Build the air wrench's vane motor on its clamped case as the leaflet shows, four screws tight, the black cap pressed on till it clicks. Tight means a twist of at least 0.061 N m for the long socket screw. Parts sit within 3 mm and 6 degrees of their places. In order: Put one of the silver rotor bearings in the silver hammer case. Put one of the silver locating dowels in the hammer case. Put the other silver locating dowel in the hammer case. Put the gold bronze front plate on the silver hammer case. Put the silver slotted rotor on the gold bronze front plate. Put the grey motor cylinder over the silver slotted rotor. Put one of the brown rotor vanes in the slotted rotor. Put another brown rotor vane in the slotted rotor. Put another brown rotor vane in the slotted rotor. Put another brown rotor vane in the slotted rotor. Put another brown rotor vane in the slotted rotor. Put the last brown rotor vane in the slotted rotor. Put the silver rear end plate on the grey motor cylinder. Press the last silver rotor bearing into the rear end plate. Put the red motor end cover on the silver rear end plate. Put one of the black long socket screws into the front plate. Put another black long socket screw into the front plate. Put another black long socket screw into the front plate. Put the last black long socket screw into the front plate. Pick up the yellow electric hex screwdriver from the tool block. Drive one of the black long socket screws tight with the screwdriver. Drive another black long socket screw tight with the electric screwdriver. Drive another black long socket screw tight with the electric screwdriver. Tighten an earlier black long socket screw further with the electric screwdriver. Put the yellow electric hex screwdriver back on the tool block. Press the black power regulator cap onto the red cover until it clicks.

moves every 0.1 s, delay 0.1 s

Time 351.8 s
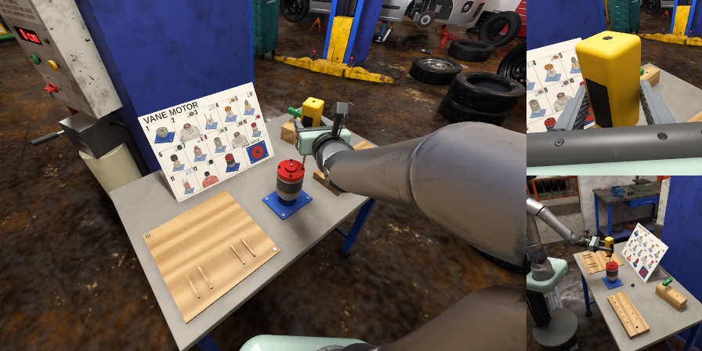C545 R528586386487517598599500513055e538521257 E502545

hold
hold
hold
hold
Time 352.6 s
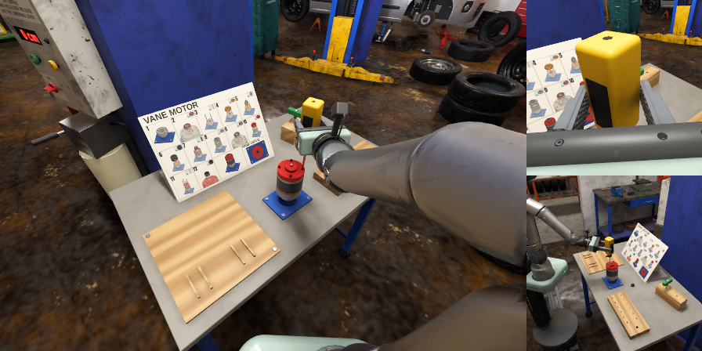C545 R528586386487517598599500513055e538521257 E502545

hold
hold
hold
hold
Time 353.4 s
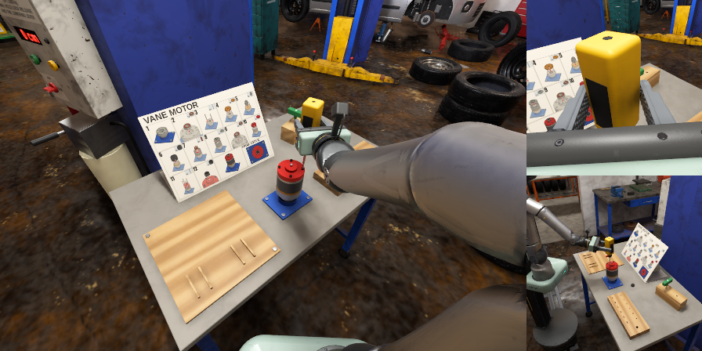C545 R528586386487517598599500513055e538521257 E502545

hold
hold
hold
hold
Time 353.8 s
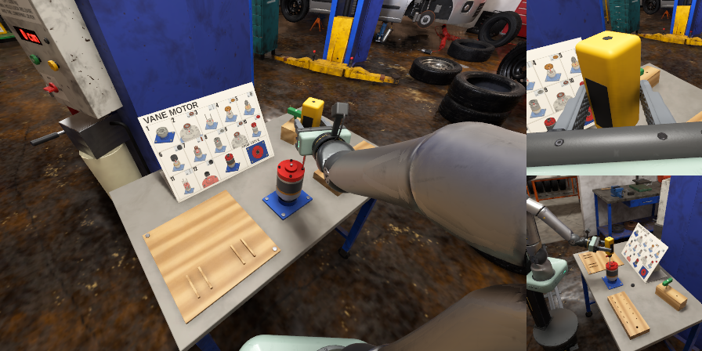C545 R528586386487517598599500513055e538521257 E502545

hold
hold
hold
hold
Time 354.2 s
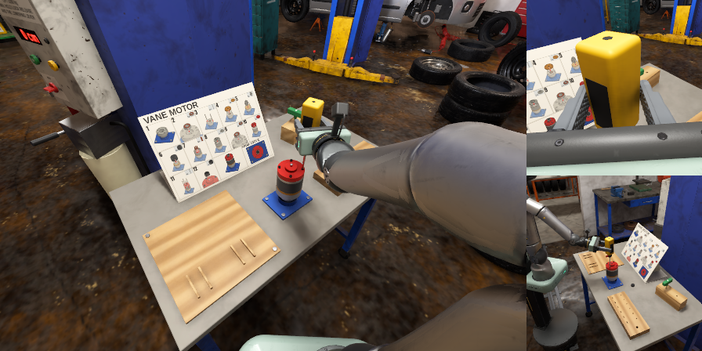C545 R528586386487517598599500513055e538521257 E502545

hold
hold
hold
hold
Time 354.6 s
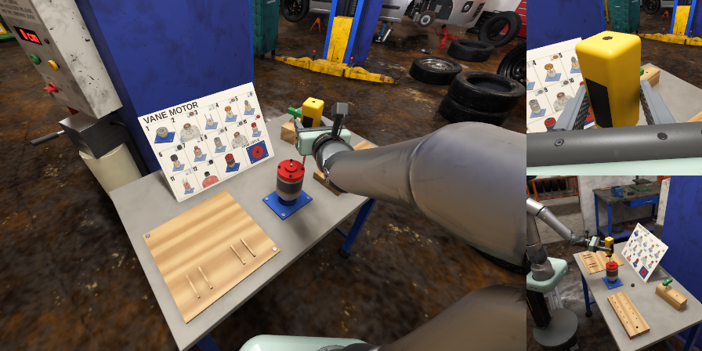C545 R528586386487517598599500513055e538521257 E502545

hold
hold
hold
R500502500
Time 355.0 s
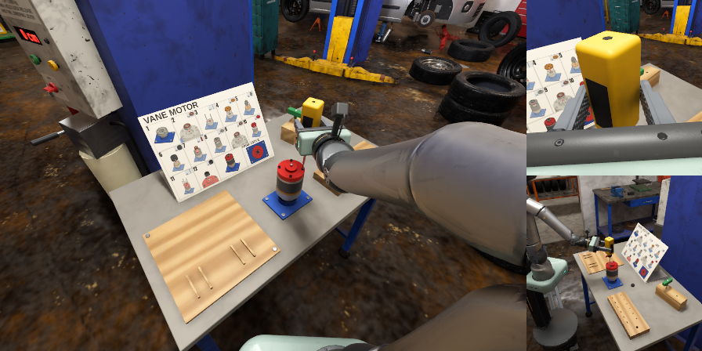C545 R528586386487517598599500513055e538521257 E502545

R500503500499500500500
R500504501
hold
hold
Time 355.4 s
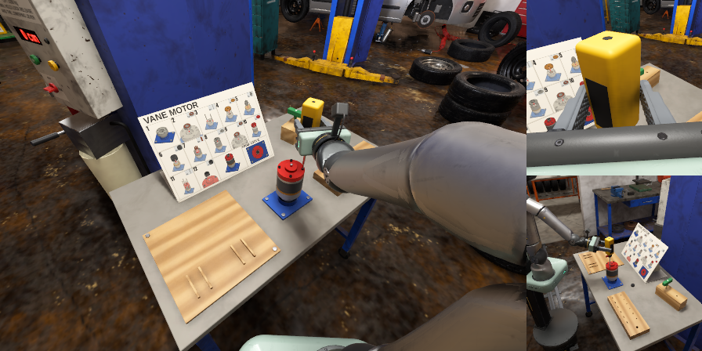C545 R528586386487517598599500513055e538521257 E502545

hold
hold
hold
hold
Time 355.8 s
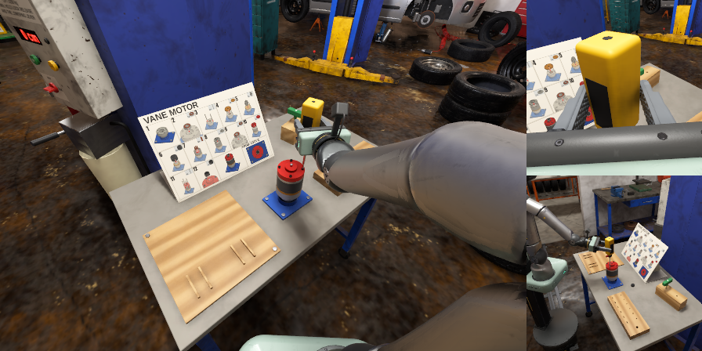C545 R528586386487517598599500513055e538521257 E502545

hold
hold
R500503500
R500502500
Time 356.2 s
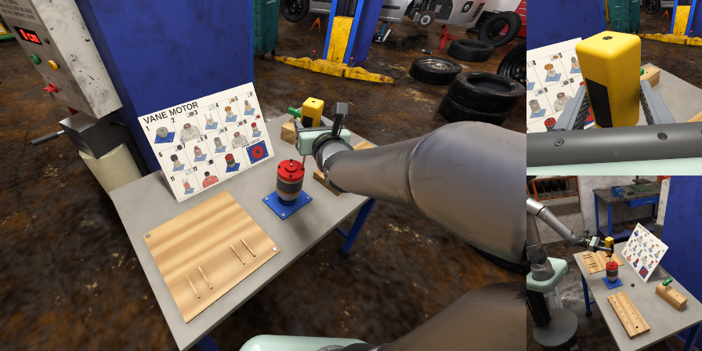C545 R528586386487517598599500513055e538521257 E502545

R500501500
R500501500500500500500
hold
hold
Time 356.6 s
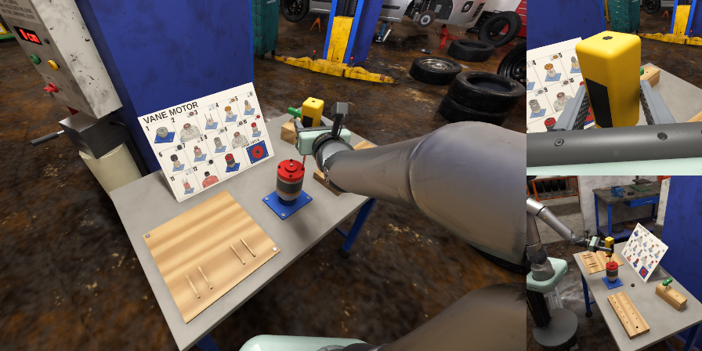C545 R528586386487517598599500513055e538521257 E502545

hold
hold
hold
hold
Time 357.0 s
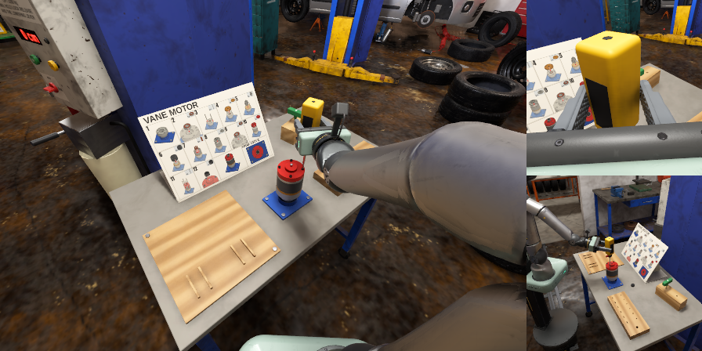C545 R528586386487517598599500513055e538521257 E502545

hold
hold
hold
hold
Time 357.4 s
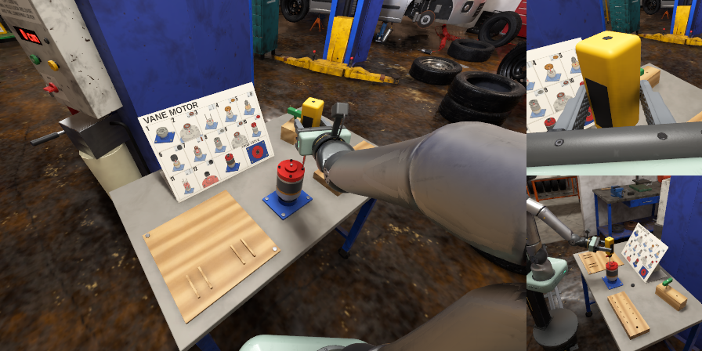C545 R528586386487517598599500513055e538521257 E502545

hold
hold
hold
hold
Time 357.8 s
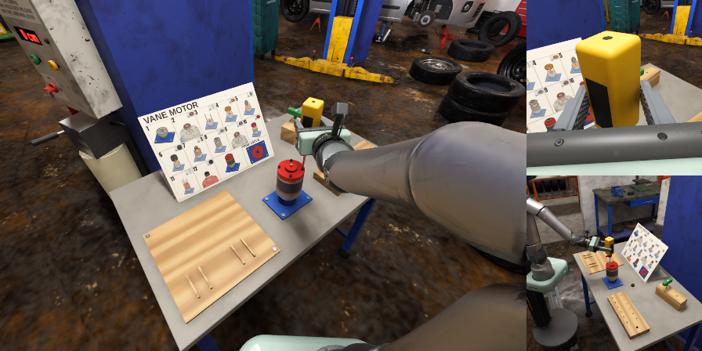C545 R528586386487517598599500513055e538521257 E502545

hold
hold
hold
hold
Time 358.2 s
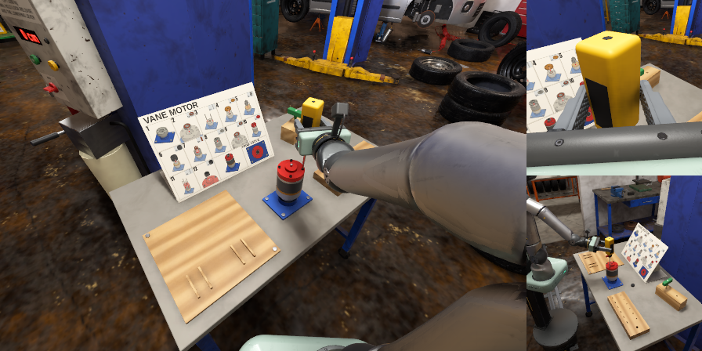C545 R528586386487517598599500513055e538521257 E502545

R500503500499500500500
R500505500
hold
R500505500498500500500
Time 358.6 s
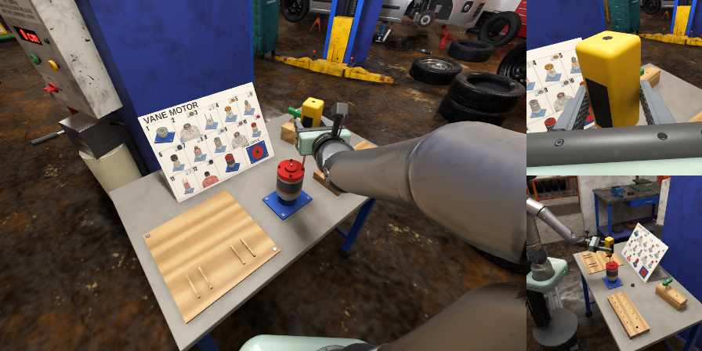C545 R528586386487517598599500513055e538521257 E502545

hold
hold
hold
hold
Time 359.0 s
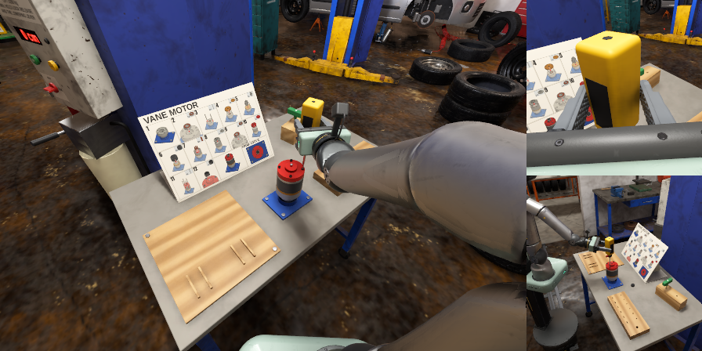C545 R528586386487517598599500513055e538521257 E502545

R500503500499500500500
R500502500
hold
R500502500500500500500
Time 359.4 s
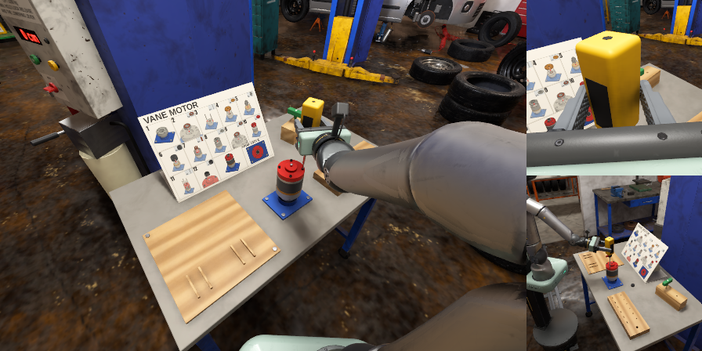C545 R528586386487517598599501513055e538521257 E502545

hold
hold
hold
hold
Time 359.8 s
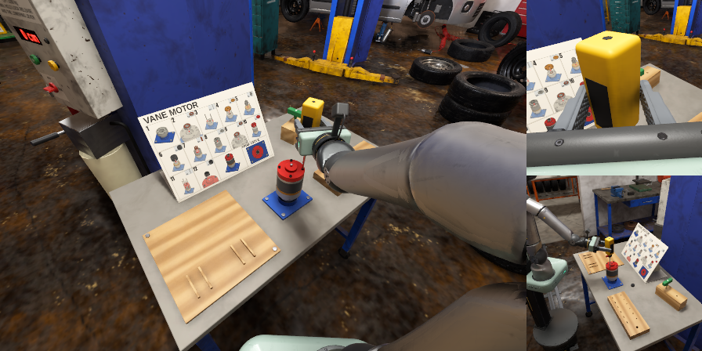C545 R528586386487517598599500513055e538521257 E502545

hold
hold
hold
hold
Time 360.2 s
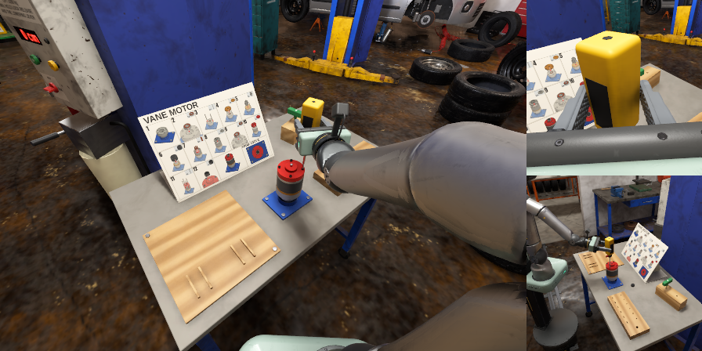C545 R528586386487517598599500513055e538521257 E502545

hold
R500494500
R498486500
R490484501
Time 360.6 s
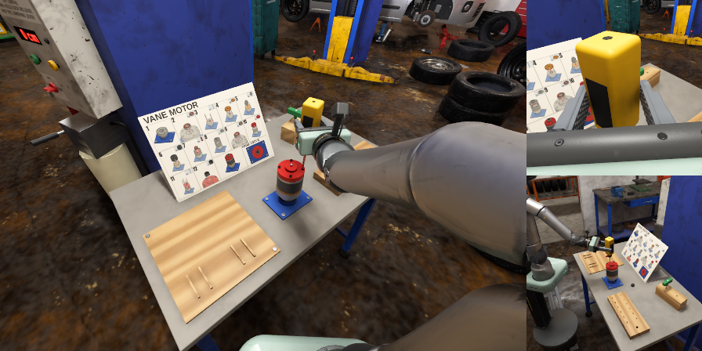C545 R528585386487517598599501513055e538521255 E502545

R481490502
R475495503
R473497502
R472499503
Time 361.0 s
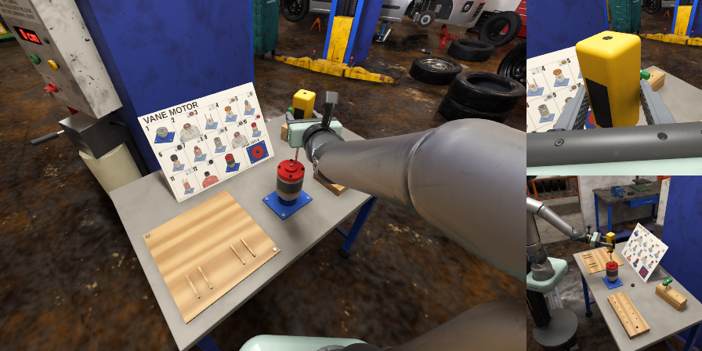C545 R519581387487517598599501513055e537521255 E502545

R475502503
R485506501
R494509500
R499509500
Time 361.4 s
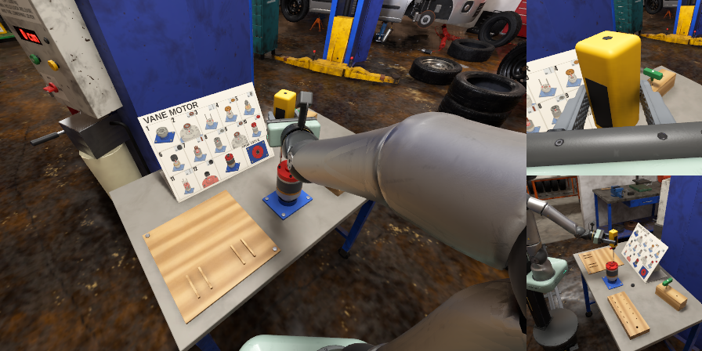C545 R511583388487517598599500513055e536521259 E502545

R500507500
R500504499
R500504500
hold
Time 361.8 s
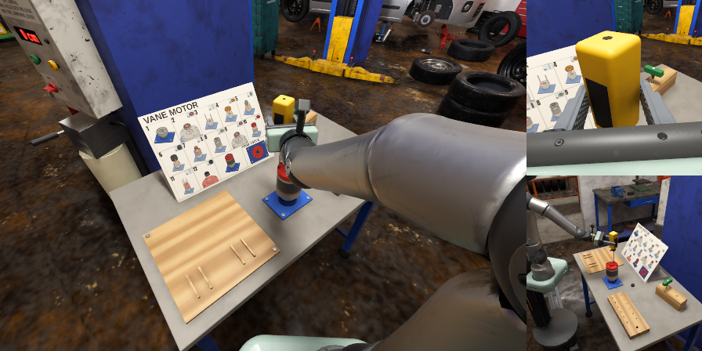C545 R511586388487517598599500513055e535521261 E502545

hold
R500504500499500500500
R500505500498500500500
R500506500
hold
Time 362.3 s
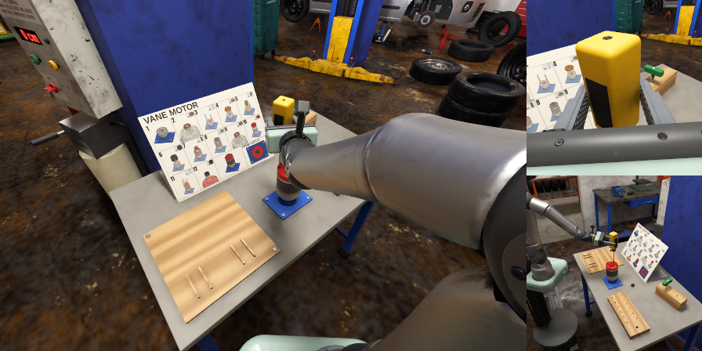C545 R511586388487517598599500513055e535521261 E502545

hold
hold
hold
hold
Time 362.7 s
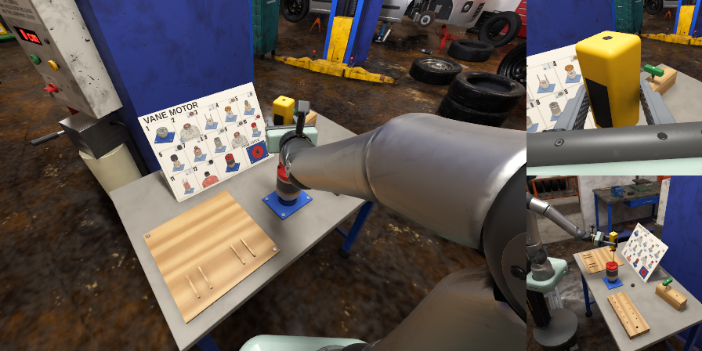C545 R511586388487517598599500513055e535521261 E502545

hold
hold
hold
hold
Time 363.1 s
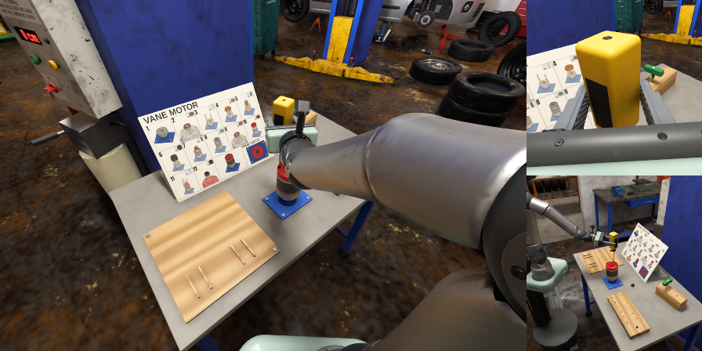C545 R511586388487517598599501513055e535521261 E502545

hold
hold
hold
hold
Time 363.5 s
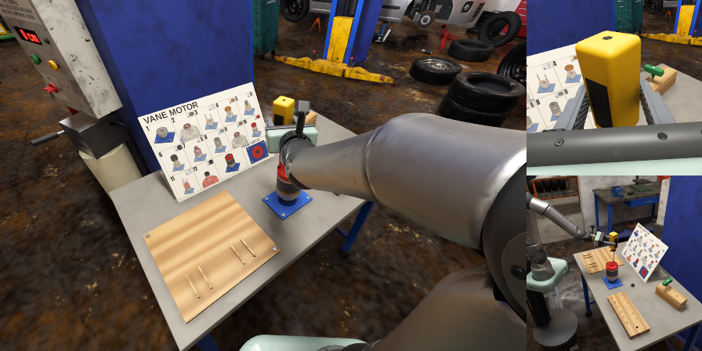C545 R511586388487517598599501513055e535521261 E502545

hold
hold
R500504500499500500500
R500502500
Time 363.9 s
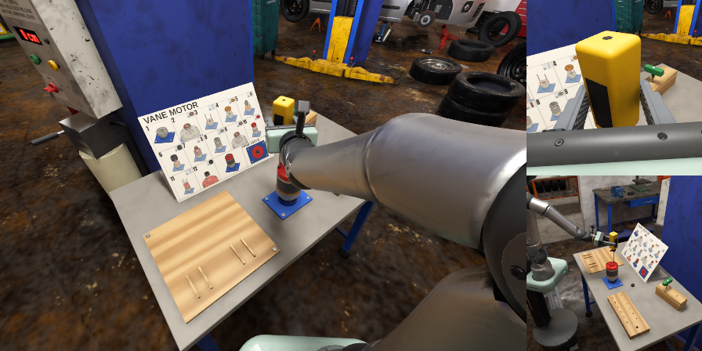C545 R511586388487517598599500513055e535521261 E502545

hold
hold
hold
hold
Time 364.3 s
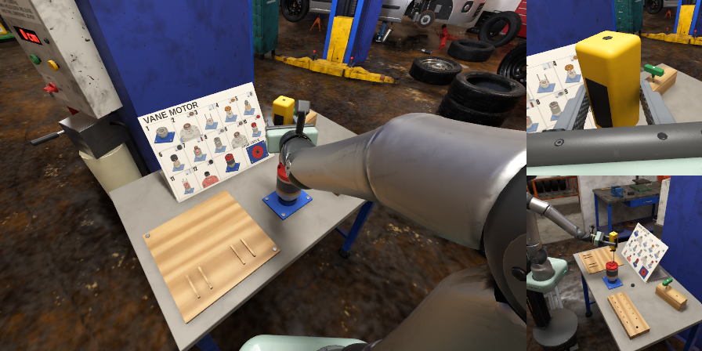C545 R511586388487517598599501513055e535521261 E502545

hold
hold
hold
hold
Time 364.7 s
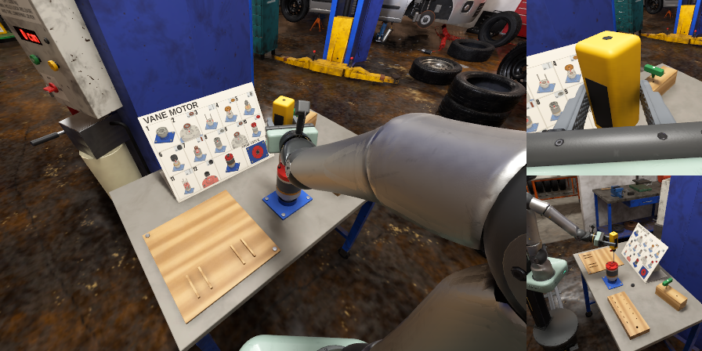C545 R511586388487517598599501513055e535521261 E502545

hold
hold
hold
hold
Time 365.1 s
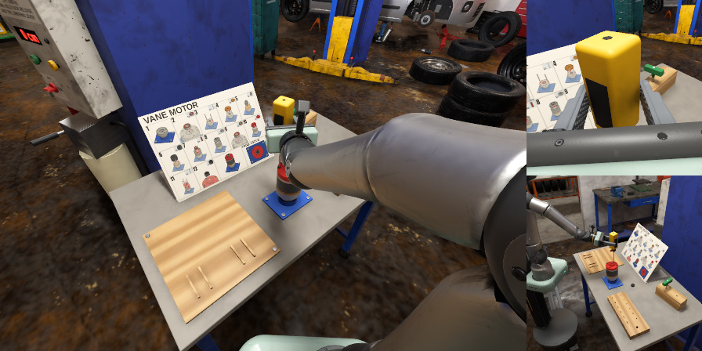C545 R511586388487517598599501513055e535521261 E502545

hold
R500493499
R501486498
R507485491
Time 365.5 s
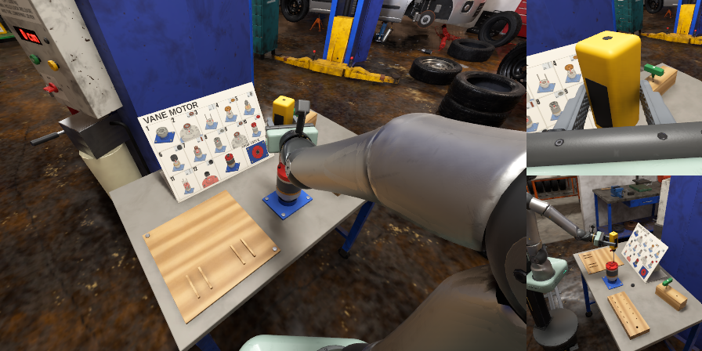C545 R511585388487518597599501513055e536521258 E502545

R513490484
R517495479501500500500
R517499479
R511506487
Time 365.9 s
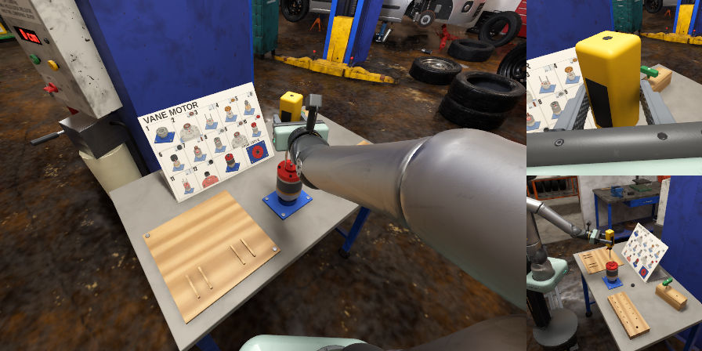C545 R517581380487518598599501513055e538522247 E502545

R504511496
R501510500
R500505500
R500504499
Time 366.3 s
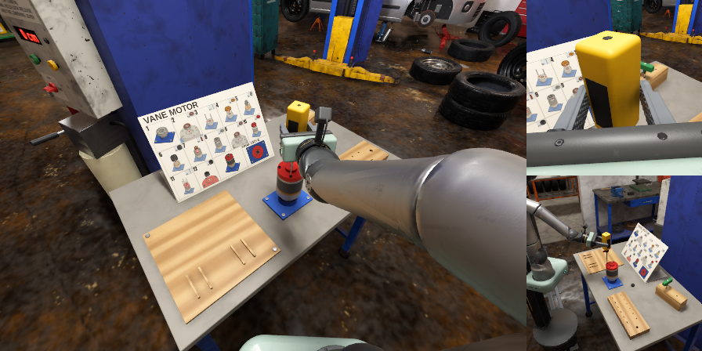C545 R519585378487518598599501513055e538522249 E502545

R500505500
hold
hold
R500503500499500500500
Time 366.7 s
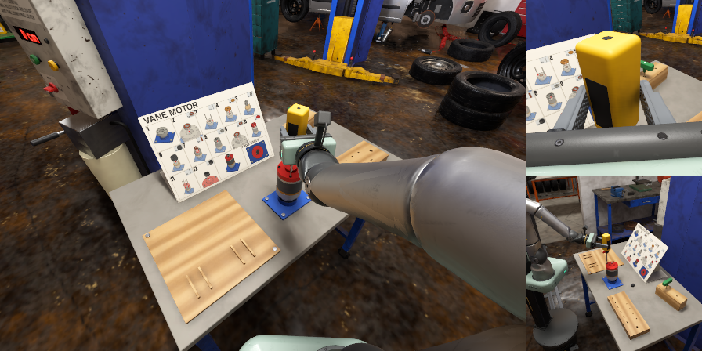C545 R519586378487517598599501513055e537522250 E502545

R500505500
hold
hold
hold
hold
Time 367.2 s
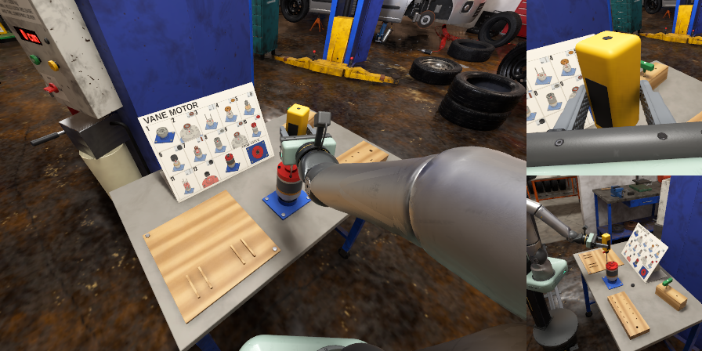C545 R519586378487517598599501513055e537522250 E502545

hold
hold
hold
hold
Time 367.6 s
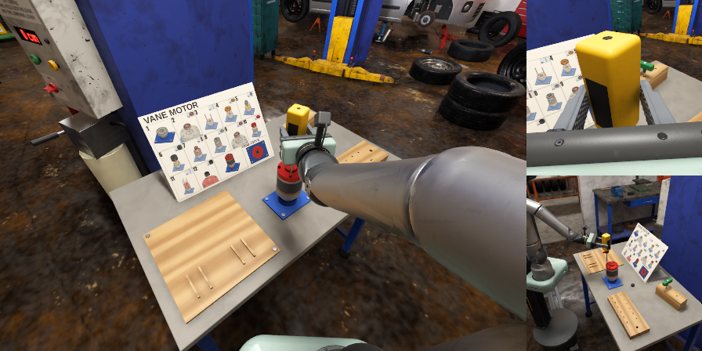C545 R519586378487517598599501513055e537522250 E502545

hold
hold
hold
hold
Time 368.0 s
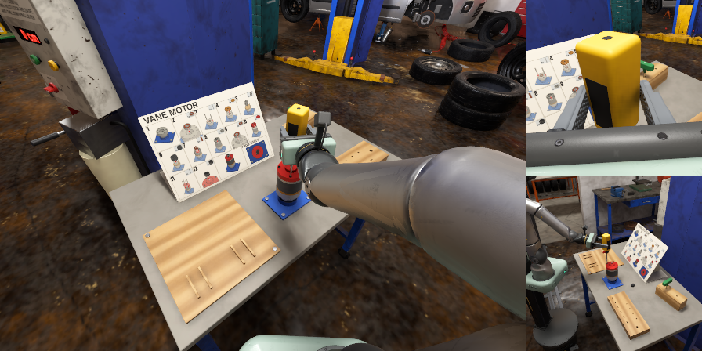C545 R519586378487517598599501513055e537522250 E502545

hold
hold
R500503500
R500502500499500500500
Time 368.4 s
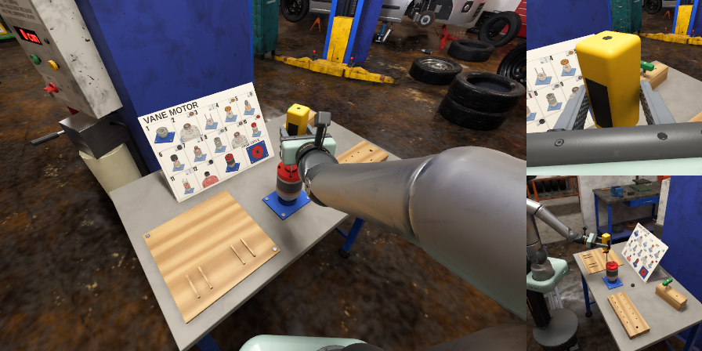C545 R519586378487517598599501513055e537522250 E502545

hold
hold
hold
hold
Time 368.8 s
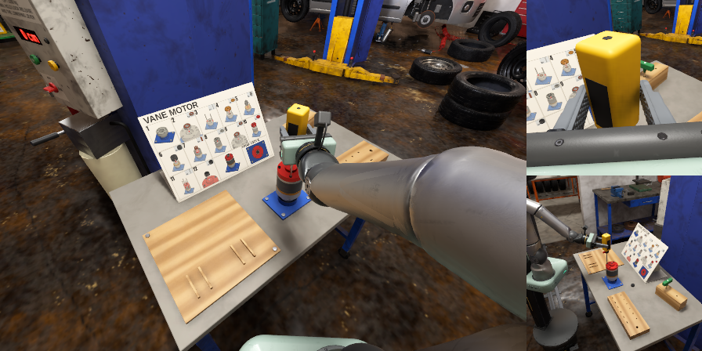C545 R519586378487517598599501513055e537522250 E502545

hold
hold
hold
hold
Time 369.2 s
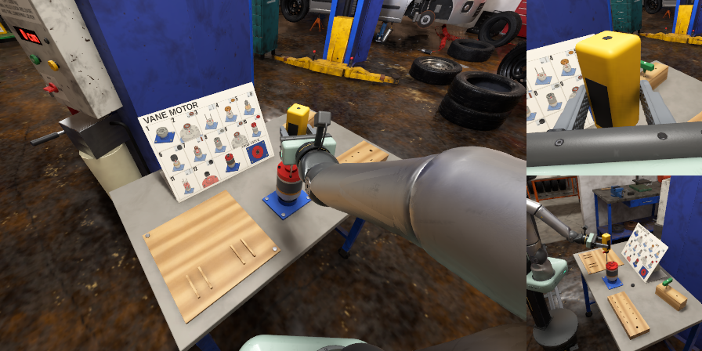C545 R519586378487517598599501513055e537522250 E502545

R500494500
R500486501
R501485509
R502490519
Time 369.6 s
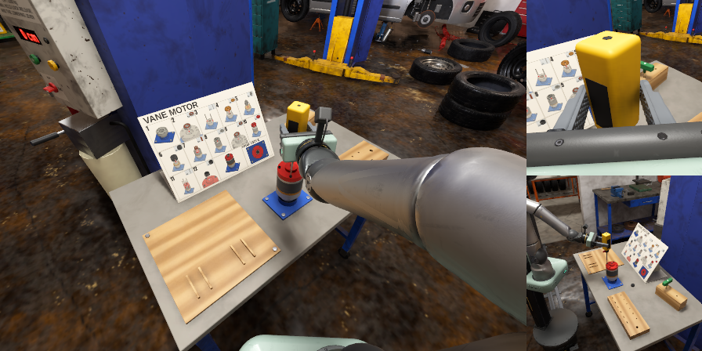C545 R519583379487518597599501513055e538522248 E502545

R503496526
R503498527
R503499526
R503501524
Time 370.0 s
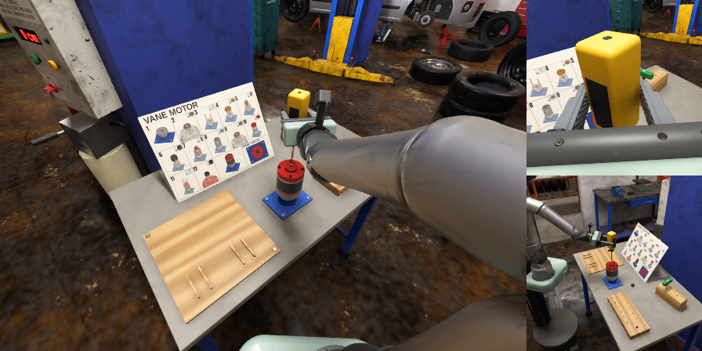C545 R520581390487518597599501513055e537521259 E502545

R502506514
R500510505
R500508500
R500506500
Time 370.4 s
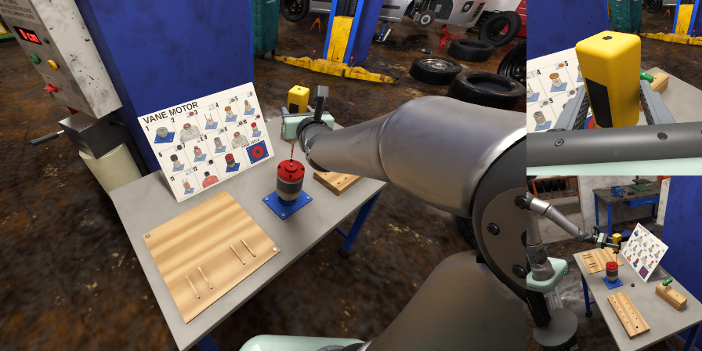C545 R520584396487518598599501513055e536522265 E502545

R500505500
R500504500
hold
R500504500
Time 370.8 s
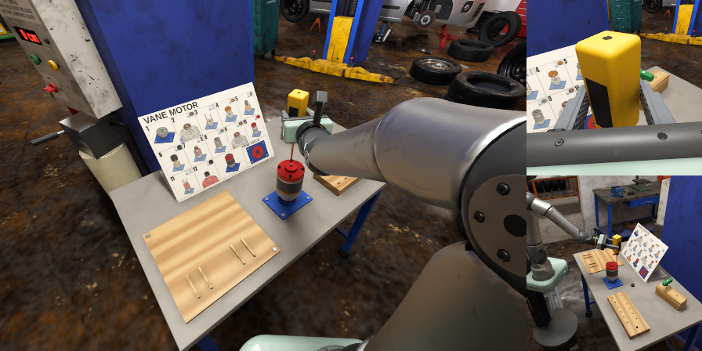C545 R520586396487517598599501513055e536522266 E502545

hold
hold
hold
hold
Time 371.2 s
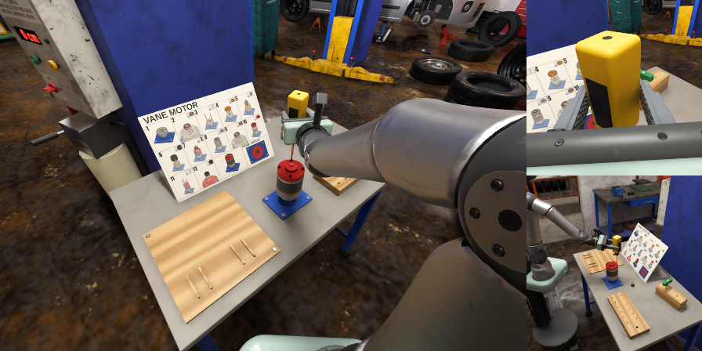C545 R521586396487517598599501513055e536522267 E502545

hold
hold
hold
R500503500
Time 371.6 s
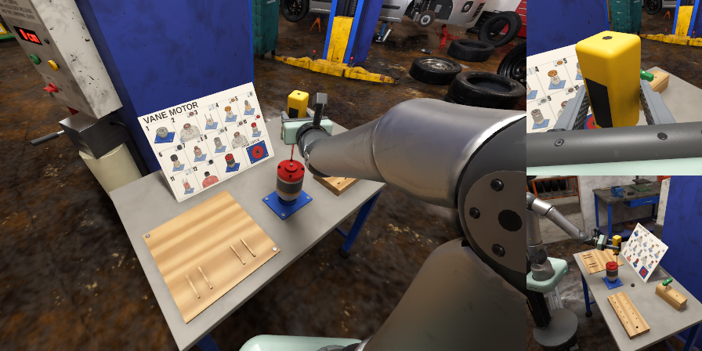C545 R520586396487517598599500513055e536522267 E502545

R500505500498500500500
hold
hold
hold
